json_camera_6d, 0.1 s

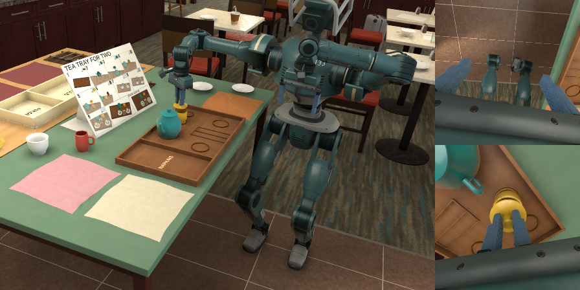R -160 -185 1733, -8 87 49, -65 -42 63, 16. L 273 -135 1401, -8 87 49, -87 -31 40, 110. Base. Camera 810, 8 -87 -49
{"right": {"position": [-0.160, -0.185, 1.733], "rotation": [-0.753, 0.272, -0.599, -0.653, -0.420, 0.630], "gripper": 0.016}, "left": {"position": [0.273, -0.135, 1.401], "rotation": [-0.495, 0.394, -0.775, -0.865, -0.308, 0.396], "gripper": 0.110}, "base": [0.000, 0.000, 0.000]}

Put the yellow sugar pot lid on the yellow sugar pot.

{"right": {"position": [-0.160, -0.182, 1.735], "rotation": [-0.754, 0.270, -0.598, -0.652, -0.419, 0.632], "gripper": 0.012}, "left": {"position": [0.273, -0.135, 1.401], "rotation": [-0.494, 0.394, -0.775, -0.865, -0.308, 0.396], "gripper": 0.110}, "base": [0.000, 0.000, 0.000]}
